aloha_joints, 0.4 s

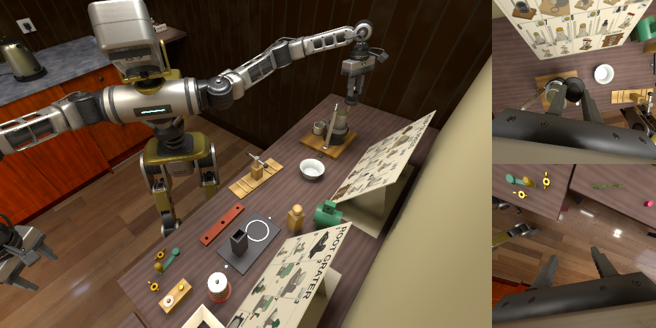R joints 101 44 -97 78 -82 93 -41, 523 -271 247, 0 0 -100, 97 -26 0, 63. L joints 76 125 -60 62 -83 102 -42, 50 735 340, 19 5 -98, 29 -96 1, 29. Torso joints 445. Base. Camera 837 204 846, -69 9 -72, 16 99 -4
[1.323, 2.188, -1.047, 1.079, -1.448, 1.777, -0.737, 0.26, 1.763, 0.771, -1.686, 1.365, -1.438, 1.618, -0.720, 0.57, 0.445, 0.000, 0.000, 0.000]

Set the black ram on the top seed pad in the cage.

[1.306, 2.189, -1.087, 0.775, -1.469, 1.780, -1.119, 0.19, 1.764, 0.772, -1.686, 1.365, -1.437, 1.619, -0.721, 0.57, 0.444, 0.000, 0.000, 0.000]
